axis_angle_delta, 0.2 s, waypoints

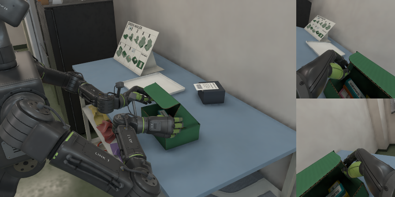R 538 -107 880, 86 31 -39, 42 -88 21, 1, tips 16 40 124, 21 59 127, 5 54 126, -12 49 121, -28 49 109. L 537 103 882, 85 -35 -39, -45 -87 -21, 0, tips 17 -40 124, 21 -58 127, 4 -51 124, -12 -47 121, -27 -51 109. Base. Camera 70 -802 1437, 39 79 -48, 89 -46 -3

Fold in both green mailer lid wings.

right position: 0.0 0.2 -0.5; rotation: -0.09 0.86 0.49 0.8; gripper: 0.0; thumb: 0.0 0.3 -0.1; index: 0.0 -0.5 -0.2; middle: 0.0 -0.1 -0.1; ring: 0.0 0.1 0.0; little: 0.0 0.0 0.0
left position: 0.0 0.0 -0.3; rotation: 0.42 0.90 -0.12 0.7; thumb: -0.1 -0.9 -0.3; index: 0.0 1.2 -0.4; middle: 0.0 0.0 0.0; ring: 0.0 0.0 0.0; little: 0.0 0.0 0.0
base: 0.0 0.0 0.0
